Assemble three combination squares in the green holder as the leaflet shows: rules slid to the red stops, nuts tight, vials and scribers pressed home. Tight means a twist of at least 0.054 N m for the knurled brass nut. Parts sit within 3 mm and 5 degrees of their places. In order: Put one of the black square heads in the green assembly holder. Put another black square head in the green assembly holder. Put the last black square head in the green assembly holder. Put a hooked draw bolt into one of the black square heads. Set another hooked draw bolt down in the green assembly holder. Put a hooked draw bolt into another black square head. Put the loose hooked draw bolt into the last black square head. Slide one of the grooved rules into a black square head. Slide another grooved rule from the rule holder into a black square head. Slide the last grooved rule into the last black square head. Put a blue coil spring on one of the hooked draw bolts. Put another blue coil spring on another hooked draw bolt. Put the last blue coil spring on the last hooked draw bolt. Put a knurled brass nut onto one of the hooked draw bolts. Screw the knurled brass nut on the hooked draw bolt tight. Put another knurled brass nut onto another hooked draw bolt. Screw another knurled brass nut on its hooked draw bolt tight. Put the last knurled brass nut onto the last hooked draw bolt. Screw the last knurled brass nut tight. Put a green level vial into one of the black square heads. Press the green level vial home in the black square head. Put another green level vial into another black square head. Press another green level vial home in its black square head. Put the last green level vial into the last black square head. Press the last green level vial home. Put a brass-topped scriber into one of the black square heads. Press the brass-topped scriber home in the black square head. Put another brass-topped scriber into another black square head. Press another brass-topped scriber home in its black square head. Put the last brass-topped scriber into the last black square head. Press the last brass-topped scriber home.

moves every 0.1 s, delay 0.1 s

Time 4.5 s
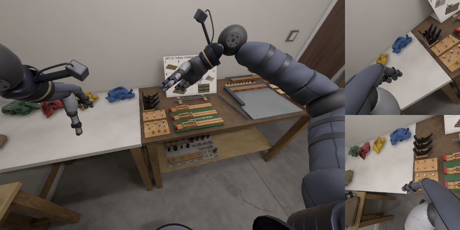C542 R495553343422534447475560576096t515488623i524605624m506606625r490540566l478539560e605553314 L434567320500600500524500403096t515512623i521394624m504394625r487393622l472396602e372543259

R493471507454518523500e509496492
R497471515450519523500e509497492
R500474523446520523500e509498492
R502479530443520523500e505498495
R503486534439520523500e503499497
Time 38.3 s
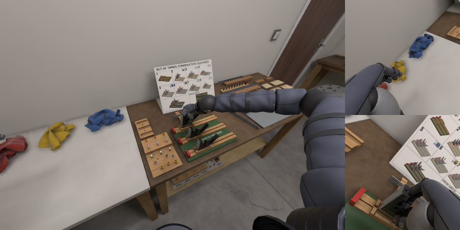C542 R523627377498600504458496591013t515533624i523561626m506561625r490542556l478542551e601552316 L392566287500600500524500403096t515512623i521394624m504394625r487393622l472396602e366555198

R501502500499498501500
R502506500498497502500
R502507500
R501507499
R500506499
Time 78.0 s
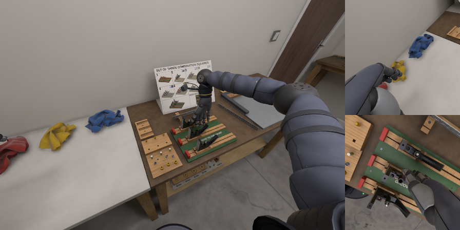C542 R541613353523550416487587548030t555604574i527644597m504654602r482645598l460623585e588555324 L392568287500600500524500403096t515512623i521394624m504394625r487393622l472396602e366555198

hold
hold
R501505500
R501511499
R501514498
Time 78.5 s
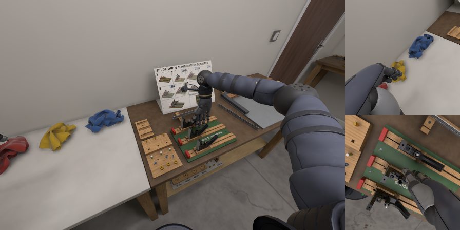C542 R542614353522550416487586549030t555604574i527644597m504654602r482645598l460623585e588555324 L392568287500600500523500403096t515512623i521394624m504394625r487393622l472396602e366555198

R500513498
R500511499
R500508500
R500505500
R501504499499500500500
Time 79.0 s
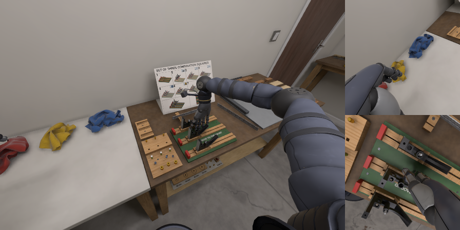C542 R542620353522551417487586549029t555604574i527644597m504653603r482645598l460623585e588558324 L392568287500600500523500403096t515512623i521394624m504394625r487393622l472396602e366555198

hold
R501503500m502502498
hold
hold
hold
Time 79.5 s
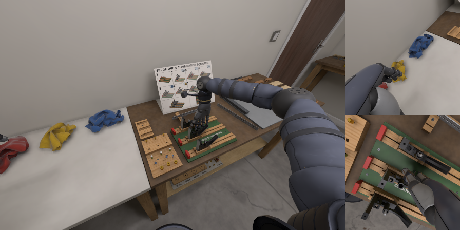C542 R542620353522552417487586550030t555604574i527644597m504653602r482645598l460623585e589558324 L392568287500600500524500403096t515512623i521394624m504394625r487393622l472396602e366555198

R494501499
R487501498
R483501496
R482501494e490498504
R482501493
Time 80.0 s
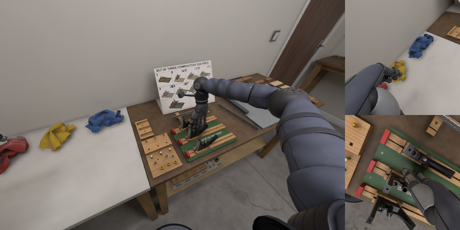C542 R537621352522551417487586549030t555604574i527644597m504654601r482645598l460623585e586559325 L392568287500600500524500403096t515512623i521394624m504394625r487393622l472396602e366555198

R484500493m500499500
R484499492m499499501
R483499492
R483500493
R484500493
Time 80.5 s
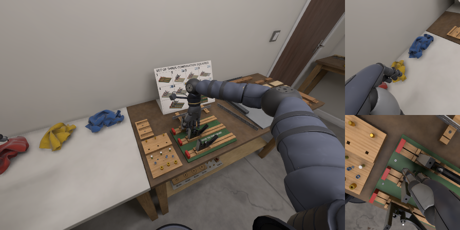C542 R528621348522550416487587548030t555604574i527644597m504653602r482645598l460623585e581559327 L392568287500600500523500403096t515512623i521394624m504394625r487393622l472396602e366555198

R484500492
R484500492
R484500492
R484500492
R484500492e490498503
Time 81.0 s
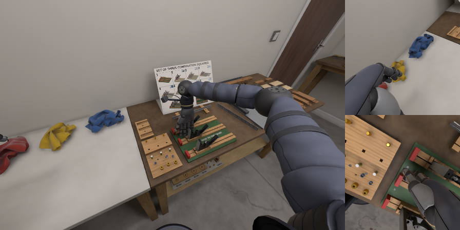C542 R519621344522550416487587548030t555604574i527644597m504653602r482645598l460623585e577559328 L392568287500600500524500403096t515512623i521394624m504394625r487393622l472396602e366555198

R483500492
R484499493
R484500493
R489500495
hold
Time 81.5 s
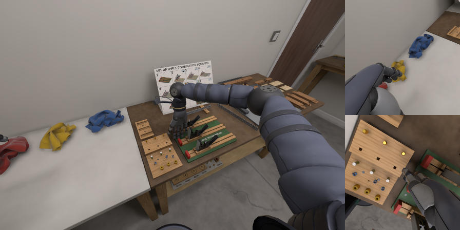C542 R510621340522550416487587548030t555604574i527644597m504653602r482645598l460623585e572559329 L392568287500600500524500403096t515512623i521394624m504394625r487393622l472396602e366555198

hold
hold
hold
R512495505502496501500
R525491510503493501500
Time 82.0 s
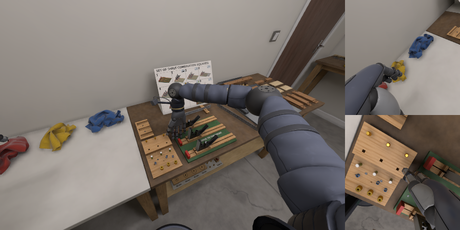C542 R509621339522550416487587548030t555604574i527644597m504653602r482645598l460623585e571560329 L392568287500600500524500403096t515512623i521394624m504394625r487393622l472396602e366555198

R534492514
R538496515501498500500e523493494
R539499517
R539500518
R540501517
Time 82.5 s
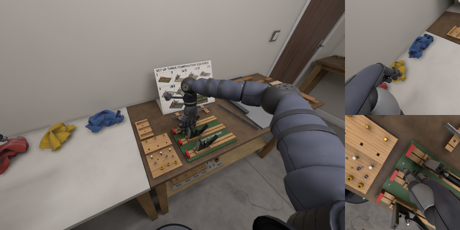C542 R527618347527553420483585550030t555604574i527644597m504653602r482645598l460623585e581556327 L392568287500600500523500403096t515512623i521394624m504394625r487393622l472396602e366555198

R539501516
R534503514
R527504511
R514503506
R504501502
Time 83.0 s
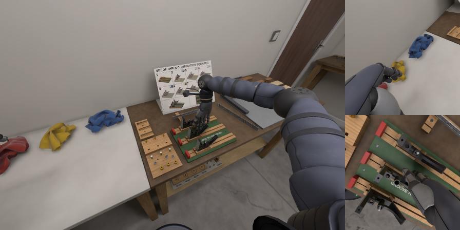C542 R546619355527553420483585550030t555604574i527644597m504653602r482645598l460623585e589557323 L392568287500600500523500403096t515512623i521394624m504394625r487393622l472396602e366555198

hold
hold
R500502499e500497500
R501505499
R500505499
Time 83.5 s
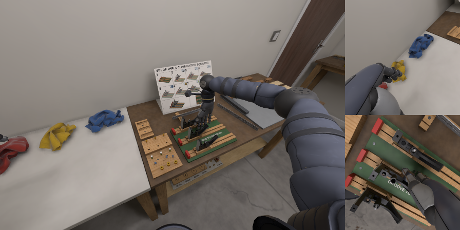C542 R547620355528553420483585550030t555604574i527644597m504653602r482645598l460623585e590557323 L392568287500600500523500403096t515512623i521394624m504394625r487393622l472396602e366555198

R500504499
R497502498
R495501497
R494500497
R493500497
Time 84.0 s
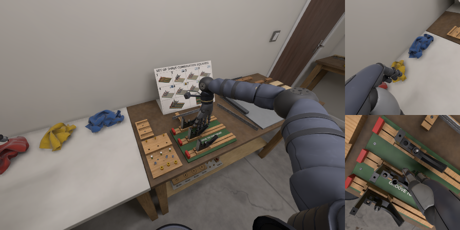C542 R546622354528553420483585550030t555604574i527644597m503653602r482645598l460623585e590558323 L392568287500600500523500403096t515512623i521394624m504394625r487393622l472396602e366555198

R493500497
R493500497m501500499
R493500497
R493500497m502501499
R493500497
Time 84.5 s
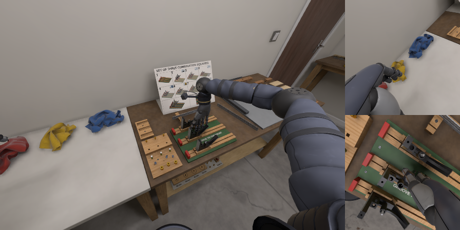C542 R542622353528553420483585550029t555604574i527644597m504653602r482645598l460623585e588558324 L392568287500600500524500403096t515512623i521394624m504394625r487393622l472396602e366555198

R494500497
R496500499
Rm501500501
hold
hold
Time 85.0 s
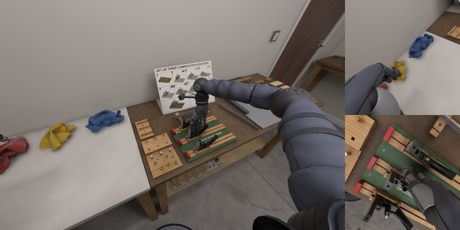C542 R540622352528553420483585550030t555604574i527644597m505654602r482645598l460623585e587558324 L392568287500600500524500403096t515512623i521394624m504394625r487393622l472396602e366555198

R496500497m500498502
R490500494m500497502
R487501494m500498501
R487500494m500501498
R488500494
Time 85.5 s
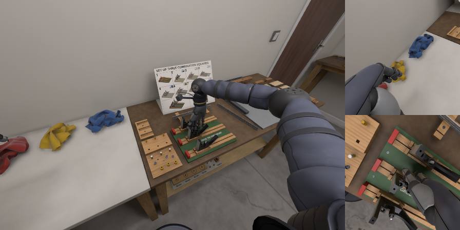C542 R536622350528553420483585550028t555604574i527644597m505651605r482645598l460623585e586559325 L392568287500600500524500403096t515512623i521394624m504394625r487393622l472396602e366555198

R488500494m500503497
R488500494m500502499e495496502
R488500494m500501499
R487500494
R487501494m501500499
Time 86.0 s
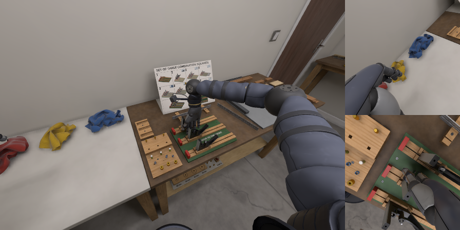C542 R530621347528553420483585550030t555604574i527644597m504654602r482645598l460623585e583557326 L392567287500600500524500403096t515512623i521394624m504394625r487393622l472396602e366555198

R488501494m500502498
R488500494
R488500494m501503496
R488500494m501502496
R488500495
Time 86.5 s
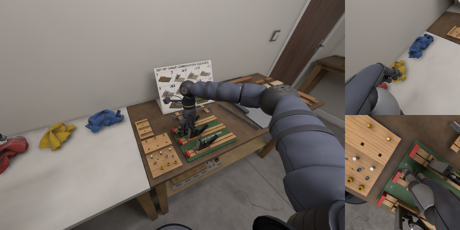C542 R523621344528553420483585550029t555604574i527644597m503653603r482645598l460623585e580558327 L392567287500600500523500403096t515512623i521394624m504394625r487393622l472396602e366555198

R487500495m501503496
R487500494m501503495
R489500494m501503495
R493500497m501503494
Rm501504493
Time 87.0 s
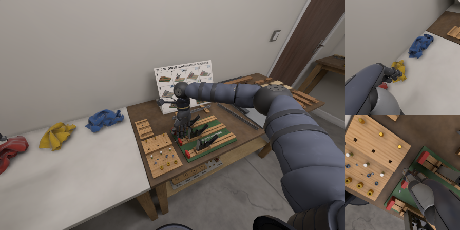C542 R516621341528553420483585550029t555604574i527644597m504652604r482645598l460623585e576558328 L392567287500600500524500403096t515512623i521394624m504394625r487393622l472396602e366555198

Rm501504492
Rm501505491
Rm501505491
R500495500m500502496
R500477500m499496506
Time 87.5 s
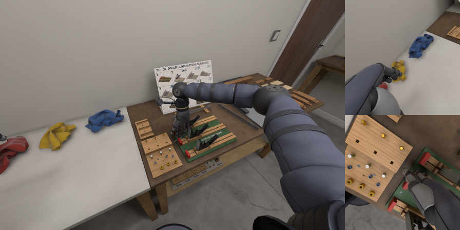C542 R515621341528553420483585550032t555604574i527644597m505657595r482645598l460623585e575558328 L392567287500600500524500403096t515512623i521394624m504394625r487393622l472396602e366555198

R498461503m499494509e499479500
R489458510m499495508
R480467517502499501500m500499502
R478485519507498503500
R482501516512496504500
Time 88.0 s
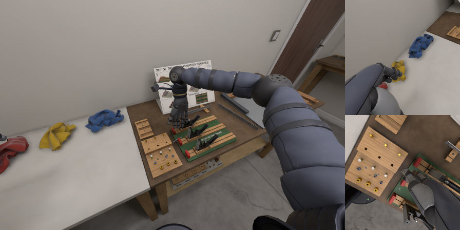C542 R511604345527554421482584551029t555604574i527644597m504653603r482645598l460623585e571550329 L392567287500600500524500403096t515512623i521394624m504394625r487393622l472396602e366555198

R488510511515495506500
R492514506516495507500
R495516503517495507500
R496518502517495508500
R497519501516495508500e521503495
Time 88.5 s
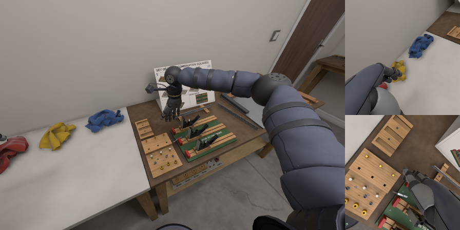C542 R504610351527576441469565570030t555604574i527644597m505653602r482645598l460623585e572550329 L392567287500600500523500403096t515512623i521394624m504394625r487393622l472396602e366555198

R499519499516495508500e519502495
R500519498516495509500
R501517498514496508500
R501509499508498505500
R500503499
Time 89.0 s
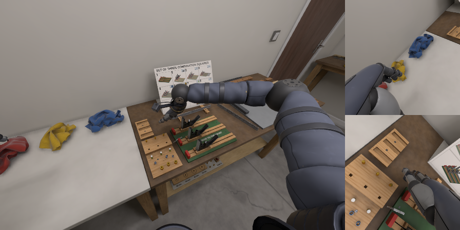C542 R503621352518593469454536581030t555604574i527644597m505653602r482645598l460623585e583553326 L392568287500600500523500403096t515512623i521394624m504394625r487393622l472396602e366555198

R499500500500500500500
hold
Rt501500501i500499501
Rt513489507i497494507m499488511r500497503
Rt523462524i493484516m499442524r501473518l501488510
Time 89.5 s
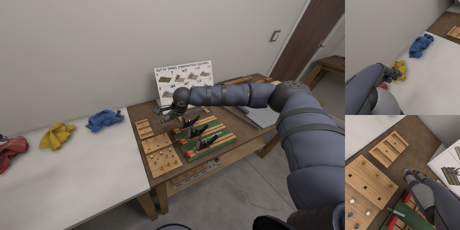C542 R503622352517594471453534582030t556604574i527643597m505653602r482645598l460623585e584554326 L392568287500600500523500403096t515512623i521394624m504394625r487393622l472396602e366555198

Rt509432540i490475520m500402501r504421515l507451519
Rt472411544i491474518m502408467r507402478l516422495
Rt442418528i495477512m503447450r506428451l516432467
Rt447448510m502485467r504472454l518467457
Rt470475499l508495477
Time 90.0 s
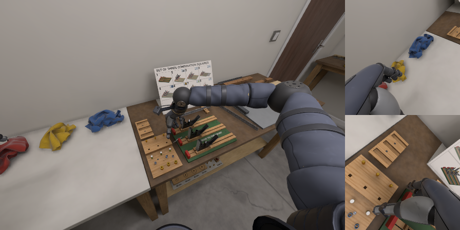C542 R503622352517594470453534582050t547514625i516613621m506546587r489544588l472544586e584554326 L392568287500600500523500403096t515512623i521394624m504394625r487393622l472396602e366555198

Rt489490497m500500497l500499492
Rt496496498r500500498l500500497
Rt498498499m500500499l500500498
Rt499503501i500496501l501500499
R502504500505498502500t500511502i500484502
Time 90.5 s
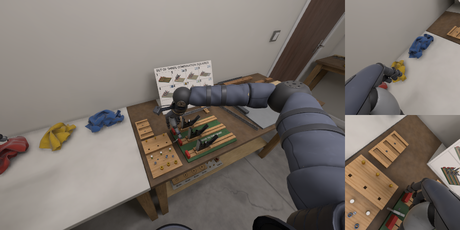C542 R503622352517594470453534582072t515488623i515606624m506544575r490540567l478539560e584554326 L392568287500600500523500403096t515512623i521394624m504394625r487393622l472396602e366555198

R503509500511495505500t500513501i500483501
R504512499515493506500t500511500i500486500
R505513499515493507500t500509499i500488500
R504515499514494507500t500511500i500487500
R503517499512495507500t500513500i500487500
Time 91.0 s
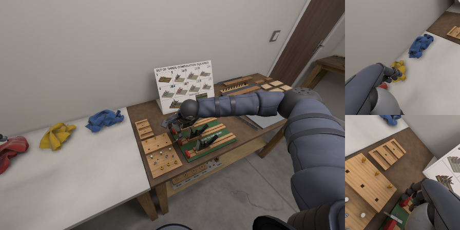C542 R504627353509599493443511581044t515505624i515583625m506544574r490540567l479539560e591557323 L392568287500600500523500403096t515512623i521394624m504394625r487393622l472396602e366555198

R501513499508496505500t500513500i500488500
Rt500510500i500489500
Rt500509500i500489500
R500500500t500509500i500495500
Rt500510500i500496500
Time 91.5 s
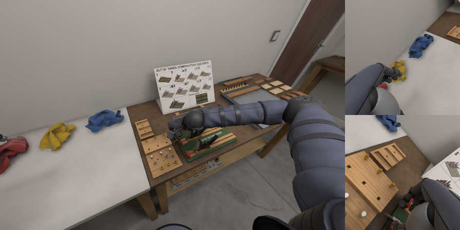C542 R505632353504600503439500579018t515521625i515565625m506544574r490540567l479539560e596562320 L392568287500600500524500403096t515512623i521394624m504394625r487393622l472396602e366555198

Rt500501499i500497499r500500499l500500499
Rt500502499i500493499m500500498r500500497l500500498
Rt500501500i500499500m500499500r500500499l500500499
Rt500503501m500500501r500500501
Rt500503501m500500501l500500501
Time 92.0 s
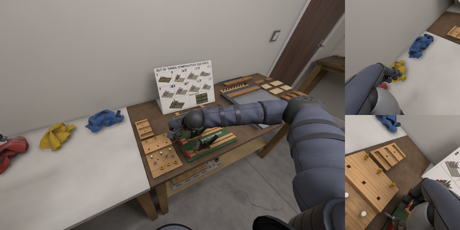C542 R505632353504600503439500579009t515527624i516560625m506543574r490540565l479539559e596562320 L392568287500600500524500403096t515512623i521394624m504394625r487393622l472396602e366555198

Rt500501500i500499500r500500501
Rt500502500i500501500
Rt500502500
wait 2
R497510497
R495521495
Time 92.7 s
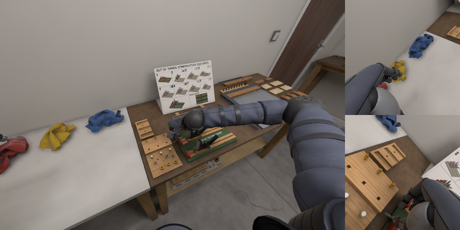C542 R505632353504600503439500579007t516531625i516562625m506543574r490540566l479539560e596562320 L392568287500600500523500403096t515512623i521394624m504394625r487393622l472396602e366555198

R496525496e492510503
R499521499e493508502
R500511500e496505501
R500504500e499503500
Re499501500
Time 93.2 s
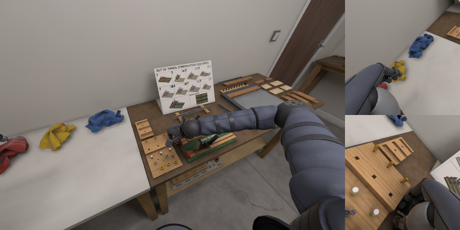C542 R503642352504600503439500579007t516531625i516562625m506543574r490540566l479539560e593567321 L392568287500600500524500403096t515512623i521394624m504394625r487393622l472396602e366555198

hold
Rt500505500i500497501
Rt500506500i500496501
Ri500495500
Rt500506500i501492500
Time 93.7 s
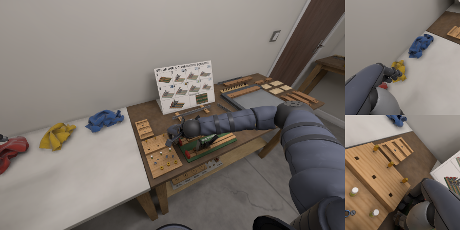C542 R503642352504600503439500579001t516536625i516560626m506543574r490540566l479539560e593568321 L392568287500600500523500403096t515512623i521394624m504394625r487393622l472396602e366555198

Rt500505500i501493500
Rt499505500i501493499
Rt500504498i501494498
Rt500509496i501491496m500500497r500500497l500501498
Rt501509496i501491497l501500497
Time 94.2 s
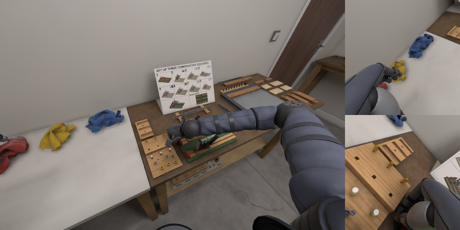C542 R503642352504600503439500579000t515538625i516554626m506543574r490540566l479539560e593568321 L392568287500600500524500403096t515512623i521394624m504394625r487393622l472396602e366555198

Rt501510497i501491497m500500497r500500497
R501499500m500500497r500500497l501500498
R501493500m500500497r500500497l500500498
R499485499
R492477496m500500497r500500497l500500498
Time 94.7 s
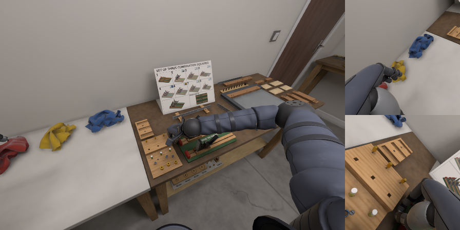C542 R503640352504600503439500579000t515539624i516554626m506544569r490540561l479539556e593567321 L392568287500600500524500403096t515512623i521394624m504394625r487393622l472396602e366555198

R484473492
R474478487500499500500t502509497m500500497r500501498l500501498
R466487483
R462494481500499499500e465500514
R461498481500499499500m500501499r499501499l500501499e461501513
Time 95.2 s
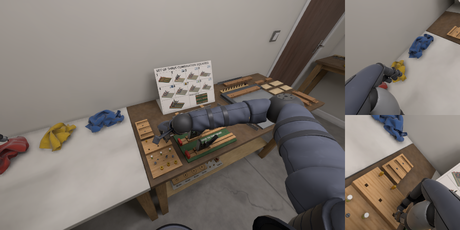C542 R491630345504600503438500579000t515540624i516554626m506544566r490541559l479540553e586564325 L392568287500600500523500403096t515512623i521394624m504394625r487393622l472396602e366555198

R461500481500499500500e460502511
R462502480500499501500
R462504481500499500500
R464506482500498500500
R473510486
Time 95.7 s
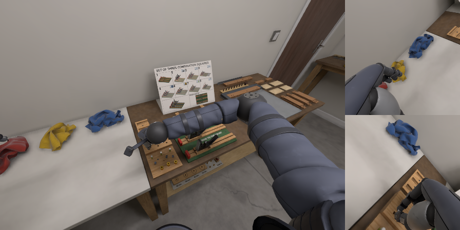C542 R469631335504600503437500577000t515540624i516554626m506545565r490542558l478541552e564566330 L392568287500600500524500403096t515512623i521394624m504394625r487393622l472396602e366555198

R485513491
R494509496
hold
hold
hold
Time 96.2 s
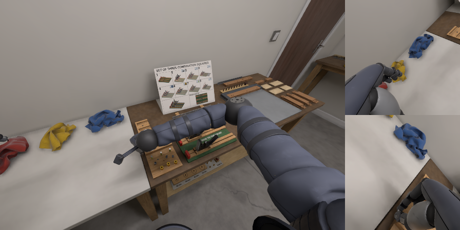C542 R463635332504600503436500577000t515540624i516554626m506545565r490542558l478541552e555570330 L392568287500600500523500403096t515512623i521394624m504394625r487393622l472396602e366555198

R500504500e499500500
R500507500e499501500
R500506501e500501500
R501504500
R501502500
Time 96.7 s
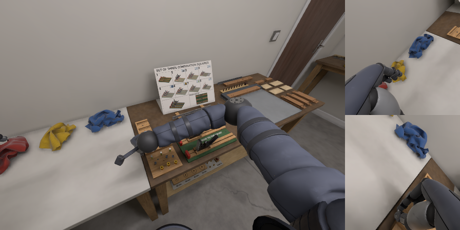C542 R463637332504600503436500577000t515540624i516554626m506545565r490542558l478541552e555571330 L392568287500600500524500403096t515512623i521394624m504394625r487393622l472396602e366555198

hold
hold
Rt501504499i501495499
Rt499500500i500499500
Rt500498500i500501500
Rt500497500i500502500
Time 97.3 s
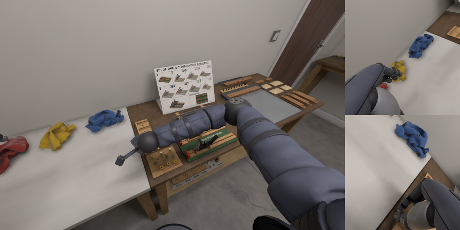C542 R464638332504600503436500577000t515539625i516555627m506545565r490542558l478541552e555571330 L392568287500600500523500403096t515512623i521394624m504394625r487393622l472396602e366555198

Rt500497500i499505500
Rt501494499i499511499m500499502r500500502l500500502
Rt501493499i498516499m500499505r500499504l500500503
Rt500496500i499510499m500499507l500500503
Rt500499500i500502499r500500504l501498504
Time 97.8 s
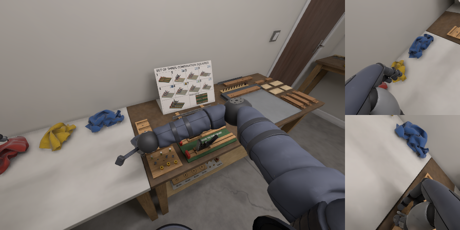C542 R464637332504600503436500577006t515532624i515562626m506544567r490541560l478541554e555571330 L392568287500600500524500403096t515512623i521394624m504394625r487393622l472396602e366555198

Ri500496500m500500504r500501503
R499500499503501498500t500501500r500500502l501499503
R499500498509502495500m500500502r500500502
R498501497514502493500l500500502
R498501497516502493500
